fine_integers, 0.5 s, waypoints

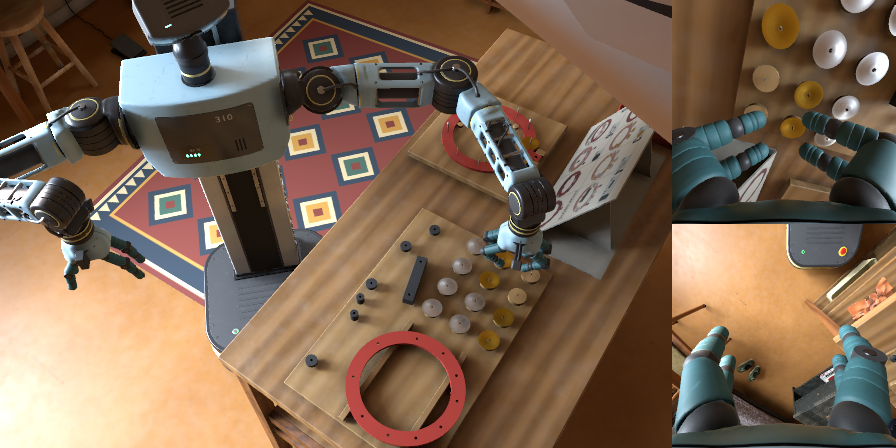R 356 -240 216, 0 0 -100, 0 100 0, 112, tips 19 -66 131, 19 66 131, -19 66 131, -19 -66 131. L 416 580 85, 0 -1 -100, -43 -90 1, 30, tips 19 23 109, 19 -23 109, -19 -23 109, -19 23 109. Base. Camera 1079 186 1248, -58 3 -81, 15 99 -7
35604,-23964,21593,9,-31412,32,11170,1857,-6588,13114,1857,6570,13121,-1857,6570,13121,-1857,-6575,13119,41552,57951,8522,30575,-6892,47,3042,1856,2333,10877,1857,-2329,10888,-1857,-2315,10903,-1857,2309,10873,0,0,0

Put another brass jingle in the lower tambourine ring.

35621,-23970,21579,7,-31400,28,11170,1857,-6583,13116,1857,6567,13122,-1857,6567,13122,-1857,-6567,13122,50542,54097,3588,30767,-6189,46,3074,1856,2345,10850,1857,-2261,10912,-1857,-2321,10901,-1857,2374,10847,5,-1,-4
